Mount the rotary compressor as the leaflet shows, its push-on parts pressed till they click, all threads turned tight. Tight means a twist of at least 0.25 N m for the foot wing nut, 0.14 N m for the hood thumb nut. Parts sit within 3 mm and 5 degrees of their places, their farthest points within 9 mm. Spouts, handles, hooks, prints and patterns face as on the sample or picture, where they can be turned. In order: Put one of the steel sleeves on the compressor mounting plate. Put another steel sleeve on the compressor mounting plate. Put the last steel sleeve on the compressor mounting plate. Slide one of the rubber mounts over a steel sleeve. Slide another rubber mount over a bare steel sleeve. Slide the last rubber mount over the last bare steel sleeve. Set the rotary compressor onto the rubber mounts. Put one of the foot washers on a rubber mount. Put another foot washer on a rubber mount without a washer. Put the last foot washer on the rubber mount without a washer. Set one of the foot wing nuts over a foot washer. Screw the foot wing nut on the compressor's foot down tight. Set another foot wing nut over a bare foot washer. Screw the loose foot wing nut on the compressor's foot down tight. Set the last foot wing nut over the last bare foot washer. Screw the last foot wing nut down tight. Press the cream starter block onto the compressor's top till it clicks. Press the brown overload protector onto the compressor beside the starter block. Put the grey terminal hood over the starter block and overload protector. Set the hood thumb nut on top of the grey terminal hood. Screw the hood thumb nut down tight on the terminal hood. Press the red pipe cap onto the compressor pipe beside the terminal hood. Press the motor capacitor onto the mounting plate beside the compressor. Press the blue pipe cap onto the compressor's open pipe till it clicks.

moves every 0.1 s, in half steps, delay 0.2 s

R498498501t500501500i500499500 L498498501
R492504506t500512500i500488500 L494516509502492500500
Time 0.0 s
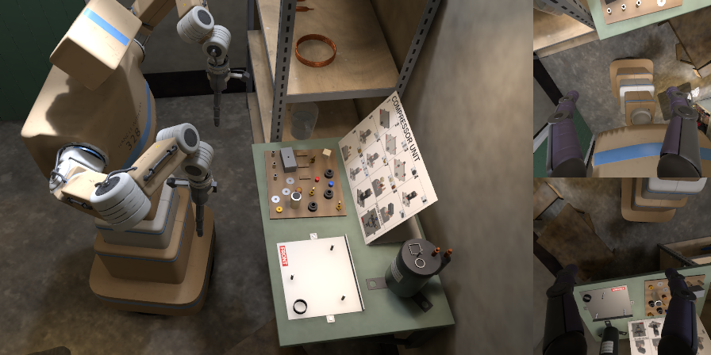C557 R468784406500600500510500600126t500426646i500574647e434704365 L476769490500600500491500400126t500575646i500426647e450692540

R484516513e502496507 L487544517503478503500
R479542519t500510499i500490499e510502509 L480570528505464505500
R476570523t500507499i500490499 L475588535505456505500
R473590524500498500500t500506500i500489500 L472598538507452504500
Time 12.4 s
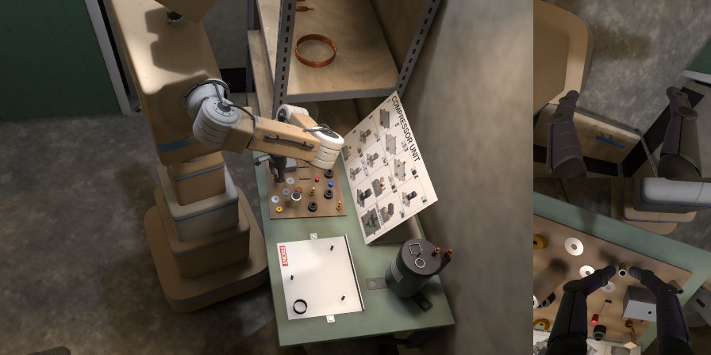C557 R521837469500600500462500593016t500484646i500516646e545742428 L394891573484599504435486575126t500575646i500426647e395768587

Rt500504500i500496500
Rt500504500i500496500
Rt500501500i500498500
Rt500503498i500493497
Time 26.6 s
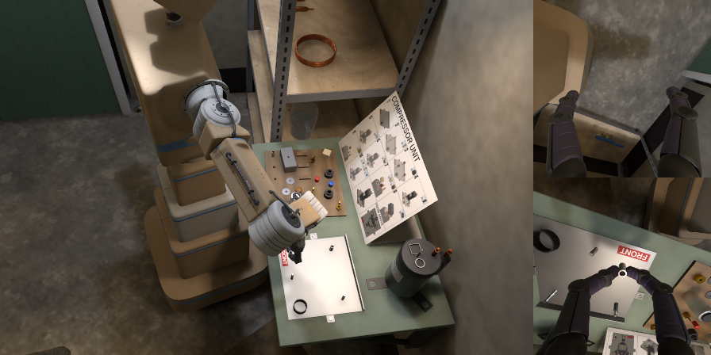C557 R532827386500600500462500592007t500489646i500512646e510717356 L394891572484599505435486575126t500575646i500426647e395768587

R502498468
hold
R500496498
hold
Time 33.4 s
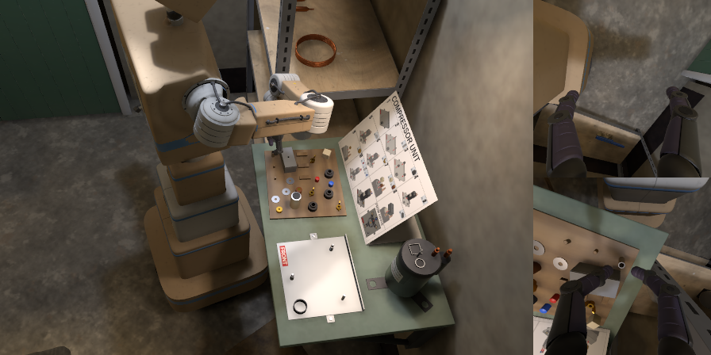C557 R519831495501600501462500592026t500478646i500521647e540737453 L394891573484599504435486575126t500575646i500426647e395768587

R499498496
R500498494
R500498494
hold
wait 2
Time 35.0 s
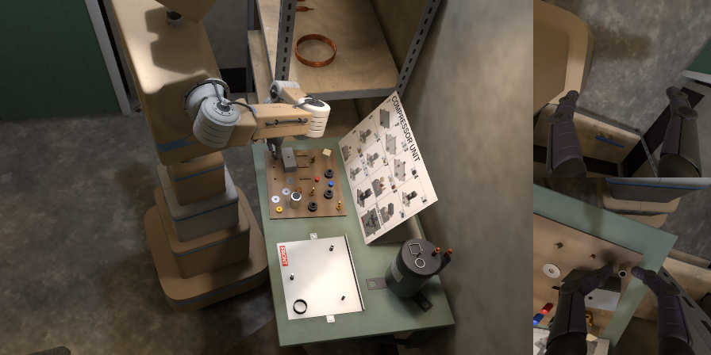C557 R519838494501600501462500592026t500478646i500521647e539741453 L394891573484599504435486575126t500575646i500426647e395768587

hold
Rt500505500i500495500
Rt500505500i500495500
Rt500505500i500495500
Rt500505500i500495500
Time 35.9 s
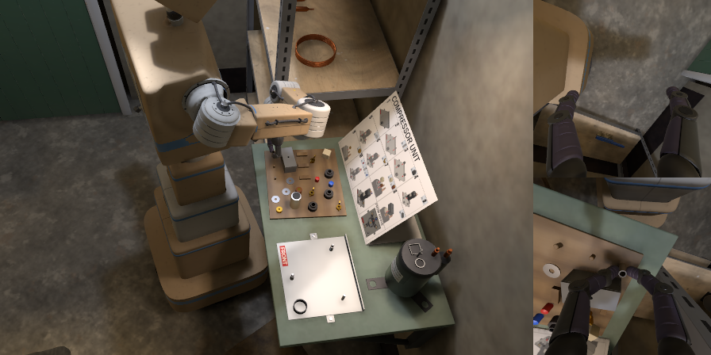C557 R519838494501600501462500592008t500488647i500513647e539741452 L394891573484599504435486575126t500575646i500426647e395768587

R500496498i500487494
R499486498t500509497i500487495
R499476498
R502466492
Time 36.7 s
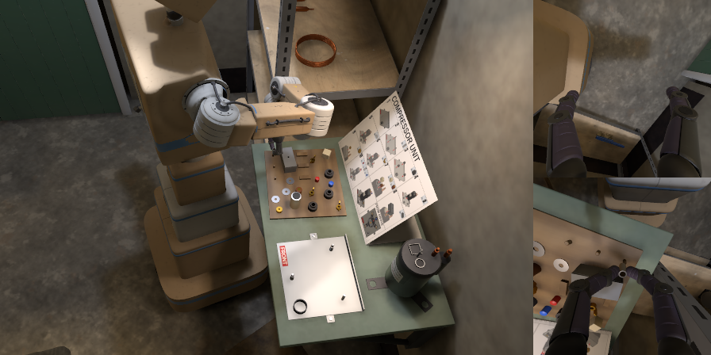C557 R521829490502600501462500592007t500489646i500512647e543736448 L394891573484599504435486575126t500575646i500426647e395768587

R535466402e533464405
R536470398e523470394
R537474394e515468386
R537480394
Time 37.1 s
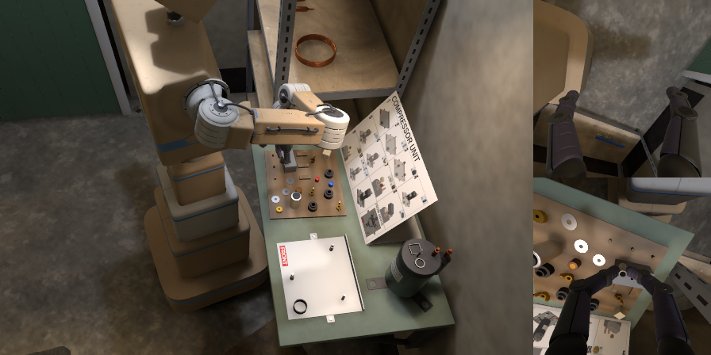C557 R528822473502600501462499592007t500489646i500512647e550729427 L394891573484599504435486575126t500575646i500426647e395768587

R537484394
R538486392
R540490393
R539494394
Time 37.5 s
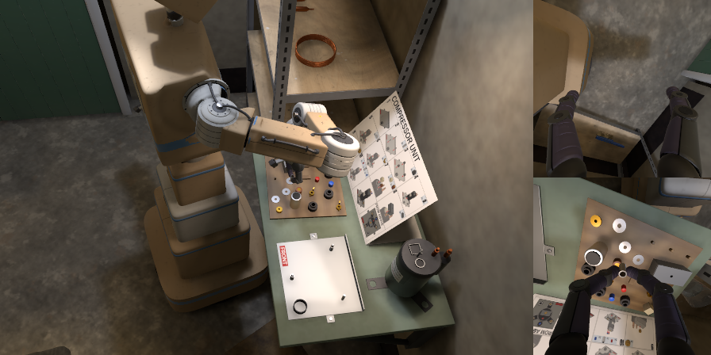C557 R536818451501600501462499592007t500489646i500512647e548723402 L394891573484599504435486575126t500575646i500426647e395768587

R539498394
R539500394
R540502393
R541506395e450484438
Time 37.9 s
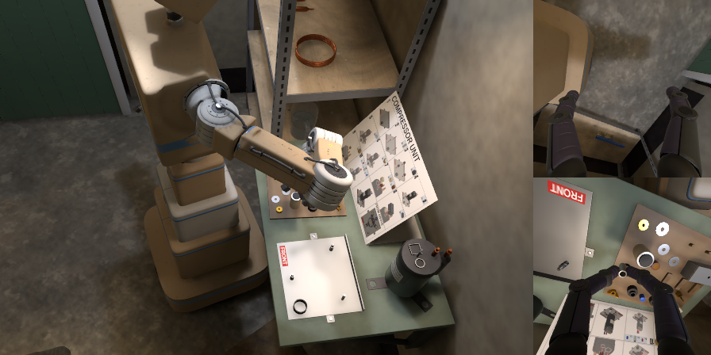C557 R544818428501600501462499592007t500489646i500512647e538720380 L394891572484599505435486575126t500575646i500426647e395768587

R541510397
R540512399
R539514396
R539514394
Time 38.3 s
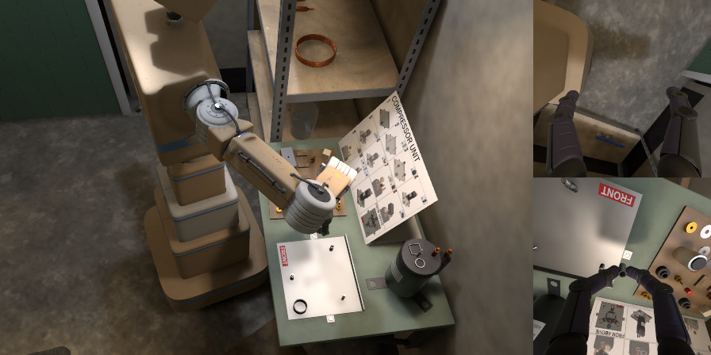C557 R554820403501600501462499592007t500489646i500512647e528718368 L394891572484599505435486575126t500575646i500426647e396768587

R541514397
R539514403
R538514407
R533512420
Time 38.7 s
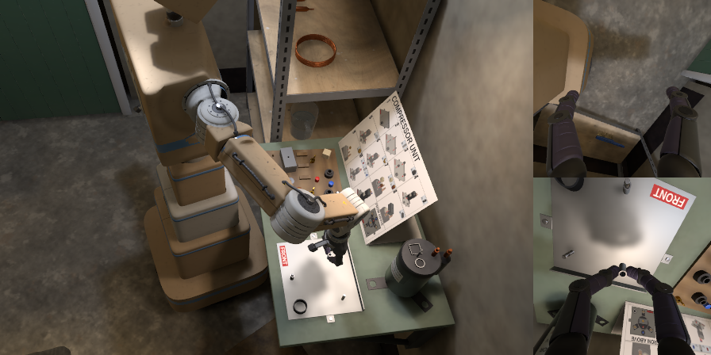C557 R562824384501600501462499592007t500489646i500512647e524719365 L394891572484599505435486575126t500575646i500426647e396768587

R529510429
R521506441
R515504456
R508500477
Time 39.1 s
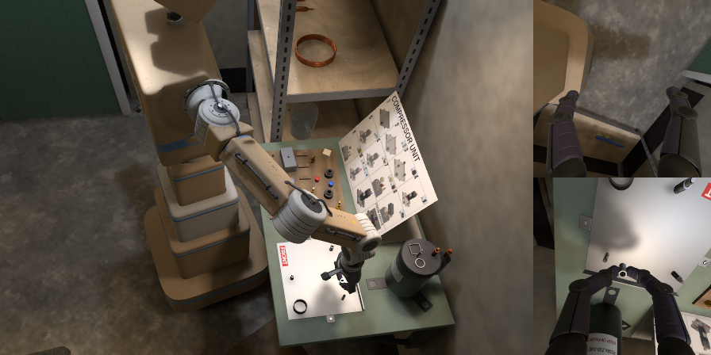C557 R570827366501600502462499592007t500489646i500512647e527721368 L394891572484599505435486575126t500575646i500426647e396768587

hold
hold
hold
hold
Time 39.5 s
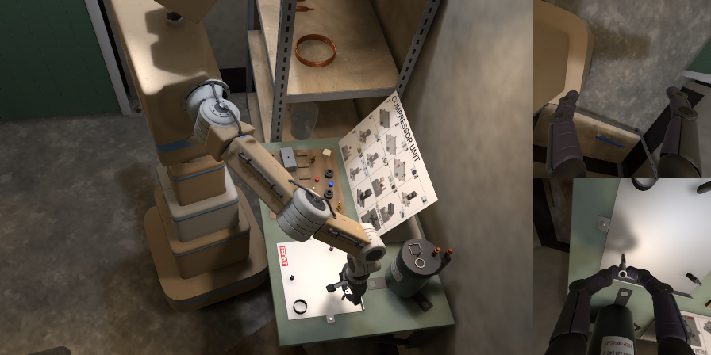C557 R571827363501600501462499592007t500489646i500512647e528722369 L394891572484599505435486575126t500575646i500426647e396768587

hold
R497496503
hold
R497496503
hold
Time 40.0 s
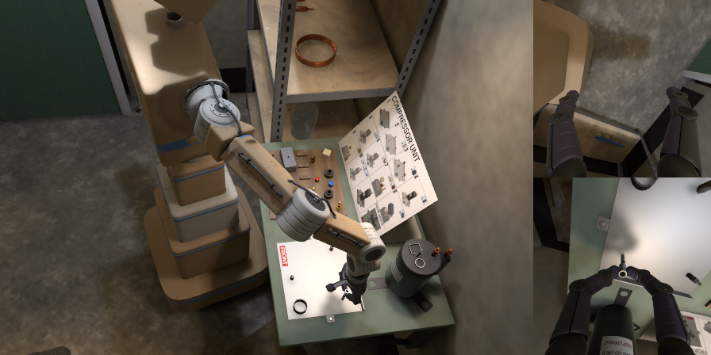C557 R571827363501600501462500592007t500489646i500512647e528722369 L394891572484599505435486575126t500575646i500426647e396768587

hold
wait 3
R496502499
R496506499
R496508501
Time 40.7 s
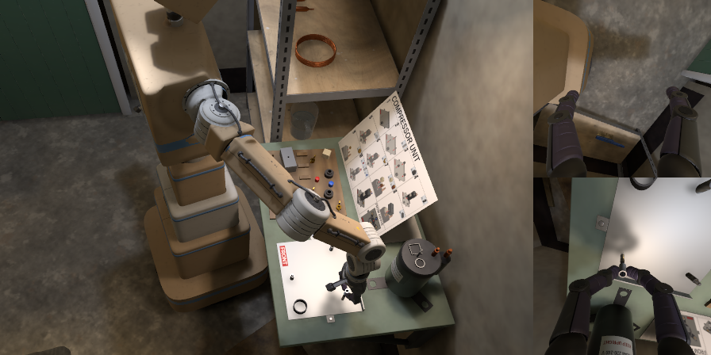C557 R571828363501600501462500592007t500489646i500512647e528722369 L394891572484599505435486575126t500575646i500426647e396768587

R498508501
R498506501
R496504501
R498502501
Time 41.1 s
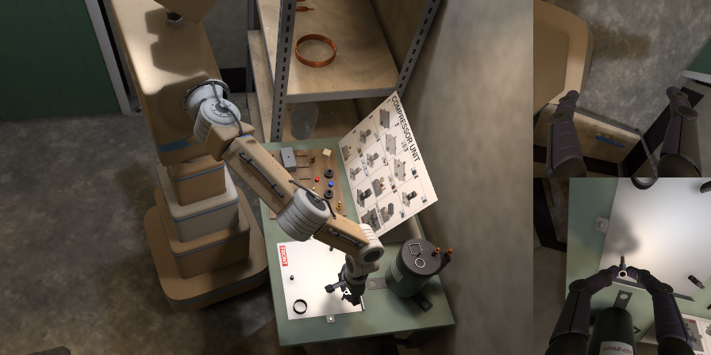C557 R571830363501600501462500592007t500489646i500512647e528724370 L394891572484599505435486575126t500575646i500426647e396768587

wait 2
R498496500
R498498500
R498506500
R498518501
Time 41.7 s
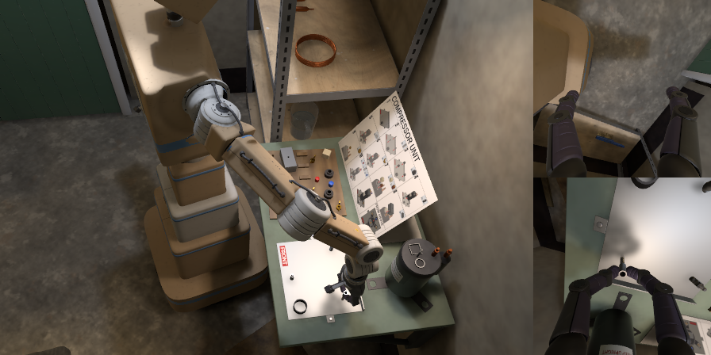C557 R571831363501600501462500592007t500489646i500512647e528724370 L394891572484599505435486575126t500575646i500426647e396768587

R496524501
R498524501e511512513
R498522500
R500518502
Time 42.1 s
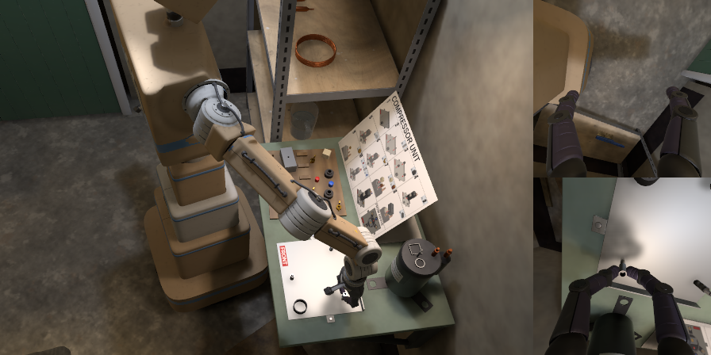C557 R570835363501600501462500592007t500489646i500512647e530727373 L394891572484599505435486575126t500575646i500426647e395768587

hold
R498500501
hold
hold
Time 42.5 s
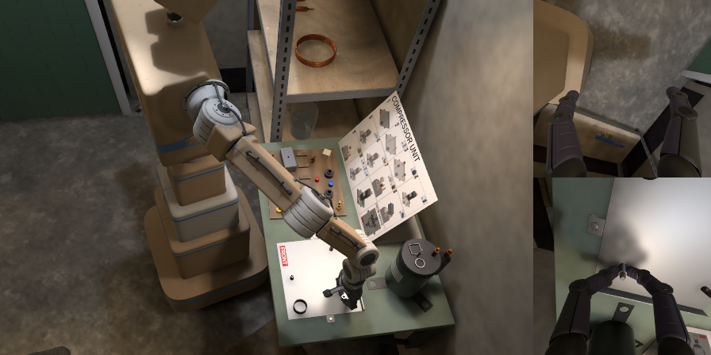C557 R571839363501600501462500592007t500489646i500512647e531729374 L394891572484599505435486575126t500575646i500426647e395768587

Rt500504498i500493498
R498496500t500500501i500499500
R498494500t500498500i500502500
R498490501t500496500i500504500
R498480501t500489499i500510499
R497466503t500485499i500514499
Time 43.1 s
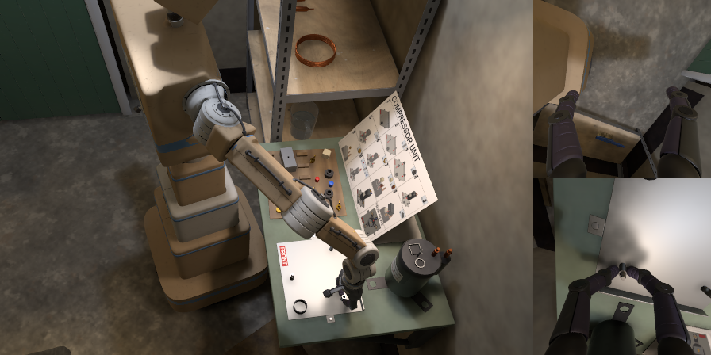C557 R571838363501600501462500592012t500486646i500515647e531728374 L394891572484599505435486575126t500575646i500426647e395768587

R492456515500498500500t500489500i500511500
R489452534500496500500i500506500
R482464563500494500500
R477476589500492502500
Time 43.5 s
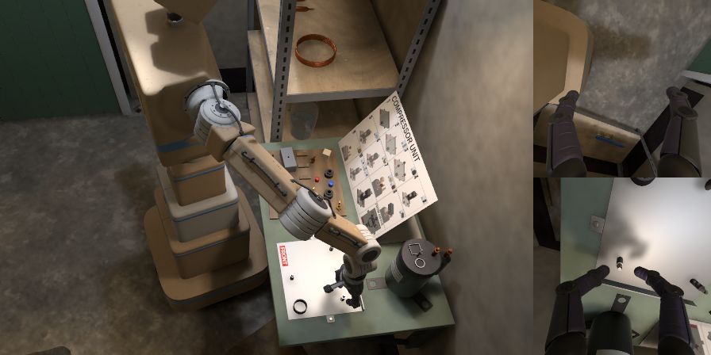C557 R570831366502600501461500592038t500472646i500527646e528722369 L394891572484599505435486575126t500575646i500426647e395768587

R474488601500490502500
R474494603500490500500
R473498605500490500500
R474498601500490502500
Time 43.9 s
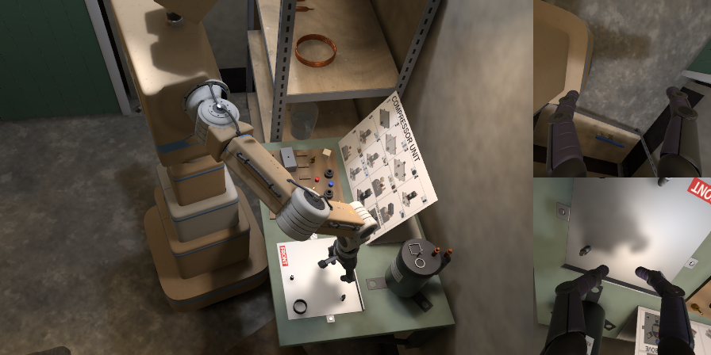C557 R565828386502600500455501589039t500472646i500527646e528720369 L394891572484599505435486575126t500575646i500426647e395768587

R474500603501490502500e536504538
R474502603501490502500
R474502603500490500500
R474504601500492500500
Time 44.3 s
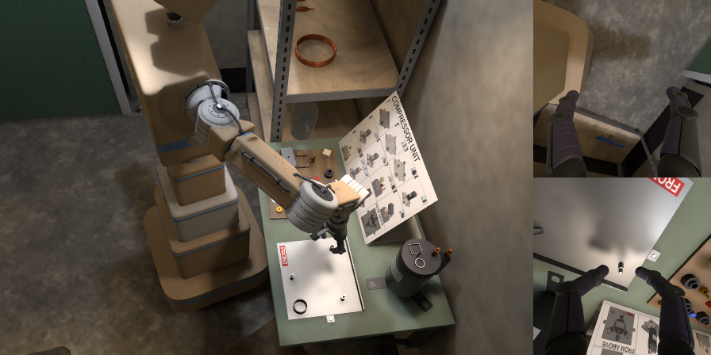C557 R560828410501600500447500585039t500472646i500527646e535722376 L394891572484599505435486575126t500575646i500426647e395768587

R475504597500492500500
R477506589500492500500
R478506579500492500500
R481506567502492500500
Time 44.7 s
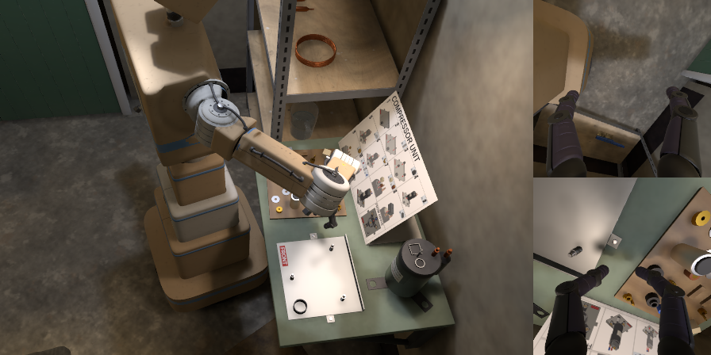C557 R555830428501600499443501582039t500472646i500527646e542726389 L394891572484599505435486575126t500575646i500426647e395768587

R484504554502494500500e517508546
R486504538
R493500521500498500500
hold
